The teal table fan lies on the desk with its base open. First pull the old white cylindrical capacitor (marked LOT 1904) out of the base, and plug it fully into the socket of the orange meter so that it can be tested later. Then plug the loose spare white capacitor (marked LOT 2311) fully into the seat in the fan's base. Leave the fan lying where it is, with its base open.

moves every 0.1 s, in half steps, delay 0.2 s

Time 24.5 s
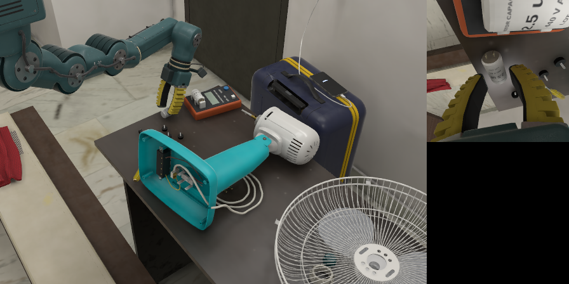C544 R463753551471590467566494425038e432680517

Re502500499
hold
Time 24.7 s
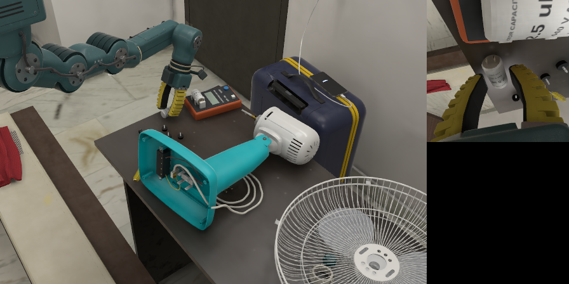C544 R463754551471590467566494425038e432680517

hold
hold
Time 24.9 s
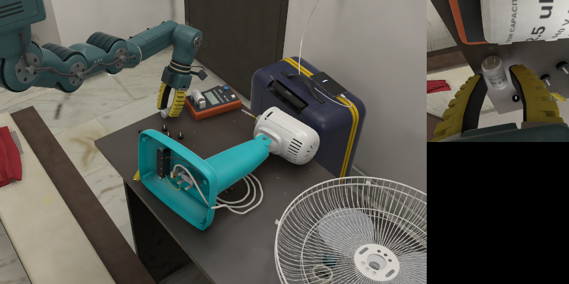C544 R463754551471590467566494425038e432680517

R500500500500500500462
hold
hold
